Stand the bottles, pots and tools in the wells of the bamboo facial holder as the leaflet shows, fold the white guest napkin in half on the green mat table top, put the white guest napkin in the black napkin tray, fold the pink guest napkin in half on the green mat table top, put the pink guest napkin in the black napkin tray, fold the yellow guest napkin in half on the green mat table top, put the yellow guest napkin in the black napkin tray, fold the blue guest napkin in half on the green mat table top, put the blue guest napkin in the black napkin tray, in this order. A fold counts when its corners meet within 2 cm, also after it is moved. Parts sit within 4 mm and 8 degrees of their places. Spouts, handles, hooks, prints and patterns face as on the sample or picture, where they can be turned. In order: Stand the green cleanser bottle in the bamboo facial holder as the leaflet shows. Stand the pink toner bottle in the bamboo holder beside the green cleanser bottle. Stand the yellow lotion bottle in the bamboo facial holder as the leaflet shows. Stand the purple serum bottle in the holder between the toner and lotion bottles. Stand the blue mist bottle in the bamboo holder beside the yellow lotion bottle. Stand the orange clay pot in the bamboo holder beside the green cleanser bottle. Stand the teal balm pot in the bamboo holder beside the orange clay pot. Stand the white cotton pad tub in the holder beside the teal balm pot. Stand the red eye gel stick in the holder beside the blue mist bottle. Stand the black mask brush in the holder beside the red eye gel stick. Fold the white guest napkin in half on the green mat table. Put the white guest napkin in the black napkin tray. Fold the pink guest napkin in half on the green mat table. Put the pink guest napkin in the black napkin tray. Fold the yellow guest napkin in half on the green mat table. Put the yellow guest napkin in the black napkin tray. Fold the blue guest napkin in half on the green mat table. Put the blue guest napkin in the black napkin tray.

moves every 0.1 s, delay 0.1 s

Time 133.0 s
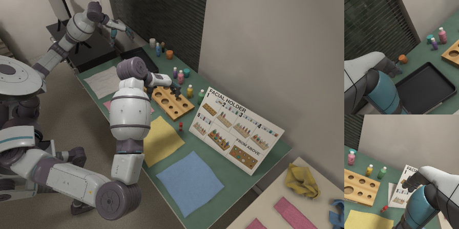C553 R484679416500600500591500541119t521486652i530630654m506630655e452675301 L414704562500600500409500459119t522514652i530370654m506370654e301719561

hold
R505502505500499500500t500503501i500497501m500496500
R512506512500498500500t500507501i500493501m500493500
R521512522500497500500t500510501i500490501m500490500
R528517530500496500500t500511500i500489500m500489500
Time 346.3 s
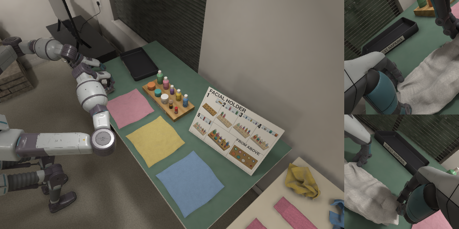C553 R386748502500600500568501573000t522553650i529572654m506568653e413718377 L360759542499600499409499458056t521480653i530404655m506404654e226711566

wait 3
L500504500
hold
hold
Lt500496500i500502500m500502500
Lt500493500i500504500m500505500
hold
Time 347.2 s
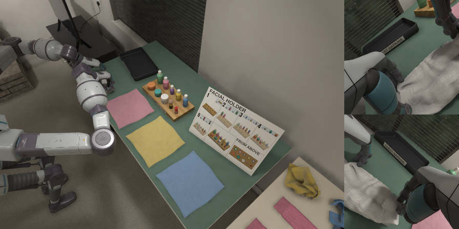C553 R386748502500600500568500573000t522553650i529572654m506568653e413718377 L360759542500600499409499458055t521480653i530405654m506405654e226711566

Li500505500m500505500
Lt500495500m500505500
L499503499t500495500m500505500
Li500505500m500505500
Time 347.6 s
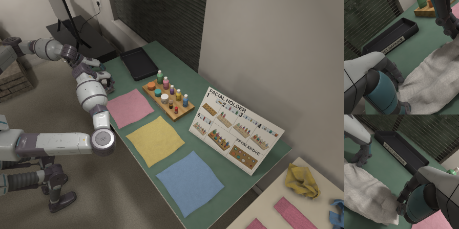C553 R386748502500600500568500573000t522553650i529572654m506568653e413718377 L360759542499600499409499458047t521476653i530405655m506412654e226711566

Lt501495500i500505500m500505500
L500504500t501494500i500505500m500505500
Li500506500m500505500
Lt500494499m500505500
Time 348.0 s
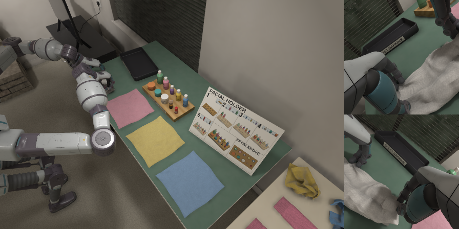C553 R386748502500600500568501573000t522553650i529572654m506568653e413718377 L360759542499600499409499458041t521473654i529407655m506417654e226711566

L499504500t500493499i500507499m500505500
L499503500i500504499m500505500
Lt500496500i500503499m500505500
L499504499t500497500i500501500m500505500
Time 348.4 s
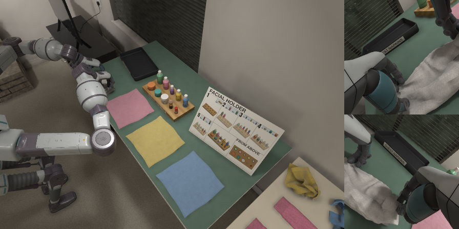C553 R386748502500600500568501573000t522553650i529572654m506568653e413718377 L360759542500600499409499458030t521466653i529410655m506423654e226711566

Lt500497500m500505500
Lt500496500m500505500
L500503500t500496500m500505500
Lt500496500m500505500
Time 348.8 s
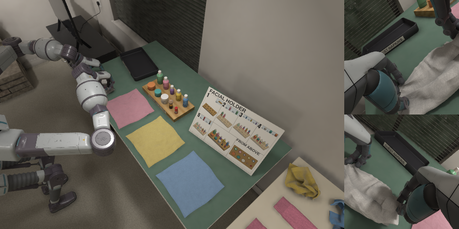C553 R386748502500600500568500573000t522553650i529572654m506568653e413718378 L360759542499600499409499458024t521464653i529410655m506429654e226711566

L500504500t500495500m500505500
Lt500495500m500505500
Lt500495500m500506500
L499504500t500494500m500501500
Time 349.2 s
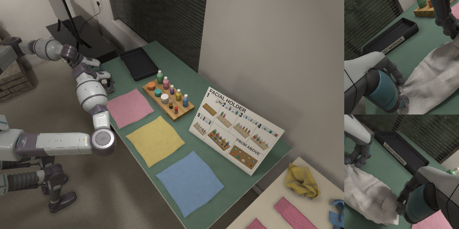C553 R386748502500600500568500573000t522553650i529572654m506568653e413718377 L360759542499600499409499458018t521460654i529410655m506434655e226711566

Lt500495500m500500499
Lt500495500
L499503500t500495500
Lt500494500
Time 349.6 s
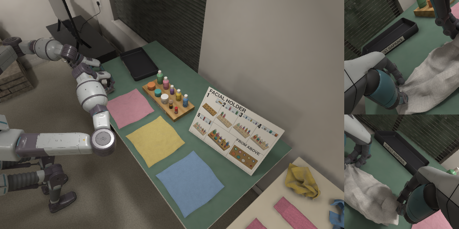C553 R386748502500600500568500573000t522553650i529572654m506568653e413718377 L360759542499600499409499458012t522454654i529409655m506434654e226711566

L500504500500500500500t500494499i500501500
Lt500493499
Lt500489497i500506499m500503499
Lt502479492i500513497m501506497
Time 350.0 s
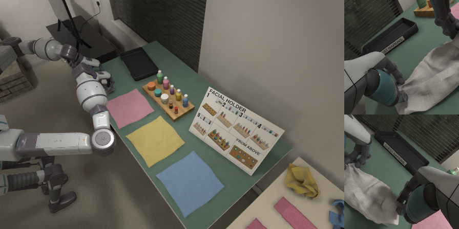C553 R386748502500600500568500573000t522553650i529572654m506568653e413718377 L360759541499600499409499458009t521452654i529410655m506434655e226711566

Lt503471487i500519495m501509495
Lt503475488i500516496m501509496
hold
hold
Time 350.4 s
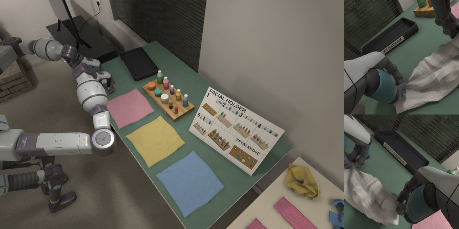C553 R386748502500600500568501573000t522553650i529572654m506568653e413718377 L360759542499600499409499458000t523438650i530418653m506440652e226712566

hold
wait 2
R499497499 L498497500
R498493499 L497491499500499501500
R497489498501500499500 L496483499
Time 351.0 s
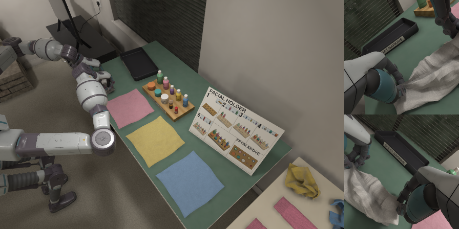C553 R386748502500600500568501573000t522553650i529572654m506568653e413718377 L360759542499600499409499458000t523437649i530418653m506441652e225712566

R497487498 L496479499500498500500
R497486497 L494476499500498500500
R496485498 L493476498
R495486498 L492477498
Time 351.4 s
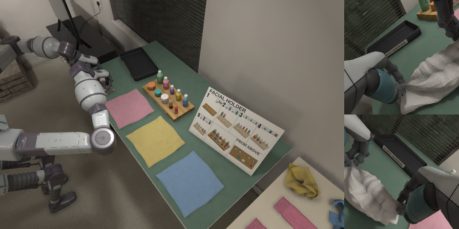C553 R385742501501600501568499573000t522553650i529572654m506568653e414716378 L358750541499600500410499456000t523437649i530418653m506441652e225708566

R495486498 L492478498
R496486497 L492478498e495488501
R496485497 L492479497
R496486498e502490502 L492480496
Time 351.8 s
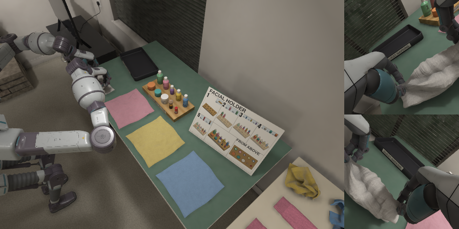C553 R383737500501600501568499573000t522553650i529572654m506568653e414714379 L355742541499600500410499456000t523437649i530418653m506441652e223705567

R497488498 L493482497
R498491499 L494486499
R498494499 L496489499
L498494499
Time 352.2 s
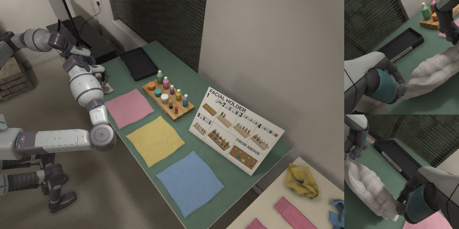C553 R382732499501600501568499573000t522553650i529572654m506568653e415710380 L351734539499600500410499456000t523437649i530418653m506441652e221702567

hold
hold
hold
hold
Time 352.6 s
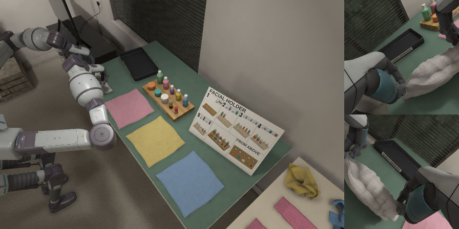C553 R381731499500600500568499573000t522553650i529572654m506568653e415710380 L351733539499600499410499456000t523437649i530418653m506441652e221702567

hold
R502494502 L502495502
R505487504 L505490505
R509480506 L509484508
R510476508 L511481509
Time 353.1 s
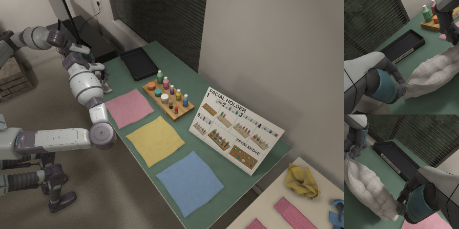C553 R383727500500600500568499573000t522553650i529572654m506568653e415708381 L353730541499600499410499456000t523437649i530418653m506441652e223701567

R511474509 L512479510e515490501
R511474509 L513479511
R513475509 L514481512
R514477511e500485508 L516483512
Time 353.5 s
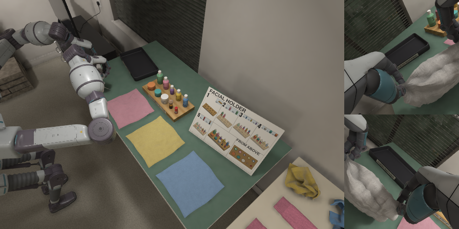C553 R388716504500600500568500573000t522553650i529572654m506568653e415702384 L358721545499600499410499456000t523437649i530418653m506441652e229698568

R518480513e500485507 L518486513
R520484515 L519488515
R521487516 L519490515
R521489516 L519492515
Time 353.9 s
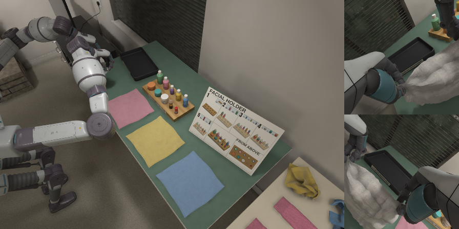C553 R395710509500600500568500573000t522553650i529572654m506568653e415698387 L365716550499600499410498456000t523437649i530418653m506441652e235697568

R520491515 L518493514e515495500
R519492514 L517493513
R515493511 L513494510
R510494508 L509496507
